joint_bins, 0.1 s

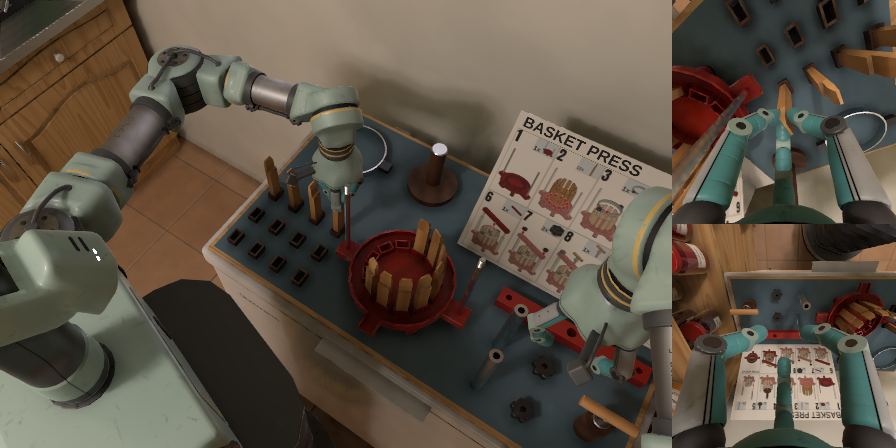R joints 121 46 -97 91 -117 132 102, 488 -285 363, 0 0 -100, 23 97 0, 44, tips 0 -30 146, 26 15 146, -26 15 147. L joints 84 38 -83 104 -132 116 133, 491 176 138, 0 0 -100, -27 96 0, 5, tips 0 12 147, 7 -5 147, -8 -5 147. Torso joints 408. Base. Camera 141 -289 990, 31 42 -85, 78 -63 -3

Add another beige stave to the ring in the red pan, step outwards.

128 128 128 128 128 128 128 79 128 128 128 128 128 128 128 128 128 139 122 122 119 137 128 90 0 128 128 128 128 128 128 128 128 128 128 128 128 128
